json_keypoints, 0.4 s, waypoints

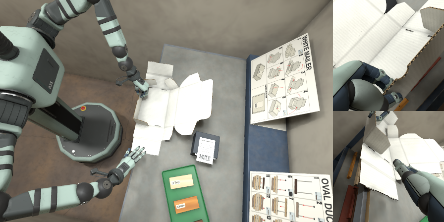R 473 -319 864, 12 15 -98, 58 79 19, 25, tips 47 87 63, 23 120 81, 4 129 85, -15 120 84. L 488 41 855, -15 -17 -97, -96 28 9, 0, tips 16 -33 103, 19 -44 103, 7 -44 105, -10 -41 101. Base. Camera 600 -412 1744, 3 38 -92, 100 4 5
{"right": {"points": [458.8, -336.5, 981.5, 459.5, -336.5, 859.4, 485.9, -300.9, 867.9], "thumb": [46.8, 87.2, 62.7], "index": [22.7, 120.4, 81.4], "middle": [4.1, 129.2, 85.2], "ring": [-14.9, 120.1, 84.2]}, "left": {"points": [505.5, 61.3, 972.2, 478.5, 43.4, 856.2, 497.6, 37.8, 854.4], "thumb": [15.5, -33.4, 103.3], "index": [19.5, -43.9, 102.8], "middle": [7.4, -44.1, 104.7], "ring": [-9.7, -41.1, 101.1]}, "base": [0.0, 0.0, 0.000]}

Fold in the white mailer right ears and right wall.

{"right": {"points": [445.9, -318.3, 980.7, 446.3, -318.3, 858.6, 472.8, -282.5, 867.1], "thumb": [46.8, 87.3, 62.8], "index": [22.7, 120.2, 81.6], "middle": [3.6, 129.0, 85.1], "ring": [-15.5, 123.1, 80.4]}, "left": {"points": [492.7, 79.6, 971.3, 465.2, 61.5, 855.5, 484.3, 55.9, 853.6], "thumb": [15.3, -59.4, 89.8], "index": [17.3, -36.0, 98.8], "middle": [4.1, -32.6, 98.2], "ring": [-9.2, -38.6, 99.9]}, "base": [0.1, 0.0, 0.000]}
